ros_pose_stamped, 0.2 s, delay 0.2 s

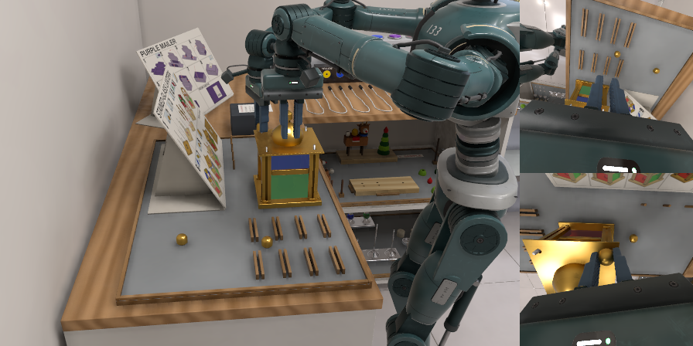R 509 61 183, 0 0 -100, 58 -82 0, 23. L 380 326 286, 0 0 -100, 94 34 0, 13. Base. Camera 206 1215 665, 23 -86 -46, -97 -25 -1
right_pose: {position: {x: 0.5087, y: 0.0614, z: 0.1829}, orientation: {x: -0.953, y: -0.303, z: -0.001, w: 0.001}}
right_gripper: {position: 0.0232}
left_pose: {position: {x: 0.3804, y: 0.3260, z: 0.2858}, orientation: {x: -0.575, y: -0.818, z: -0.001, w: 0.000}}
left_gripper: {position: 0.0128}
base: {forward: 0.0000, left: 0.0000, turn_left: 0.000}

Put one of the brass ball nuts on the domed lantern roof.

right_pose: {position: {x: 0.5086, y: 0.0609, z: 0.1801}, orientation: {x: -0.953, y: -0.302, z: -0.001, w: 0.001}}
right_gripper: {position: 0.0176}
left_pose: {position: {x: 0.3803, y: 0.3260, z: 0.2858}, orientation: {x: -0.575, y: -0.818, z: -0.001, w: 0.000}}
